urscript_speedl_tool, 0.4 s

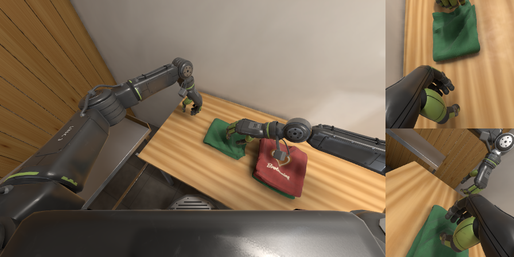R 179 489 283, -24 96 12, -84 -27 47, 29, tips 15 25 124, 21 68 125, 4 69 126, -12 69 122, -27 71 109. L -22 487 445, -40 92 1, -92 -40 1, 29, tips 15 -25 124, 21 -69 125, 4 -69 126, -13 -69 121, -27 -70 109. Base. Head 0 55. Camera 598, 0 82 57, 100 0 0

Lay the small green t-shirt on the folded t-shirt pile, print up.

speedl(in_tool([-0.053, 0.026, 0.006, 0.13, 0.09, -0.11]), a=5) # right
rq_move(179) # right
set_thumb([0.000, 0.000, 0.000]) # right
set_index([0.000, 0.000, 0.000]) # right
set_middle([0.000, 0.000, 0.000]) # right
set_ring([0.000, 0.000, 0.000]) # right
set_little([0.000, 0.000, 0.000]) # right
speedl(in_tool([0.022, 0.013, -0.006, 0.14, 0.20, -0.50]), a=5) # left
rq_move(177) # left
set_thumb([0.000, 0.000, 0.000]) # left
set_index([0.000, 0.000, 0.000]) # left
set_middle([0.000, 0.000, 0.000]) # left
set_ring([0.000, 0.000, 0.000]) # left
set_little([0.000, 0.000, 0.000]) # left
set_base([0.000, 0.000, 0.000])
set_head([0.00, 0.00])
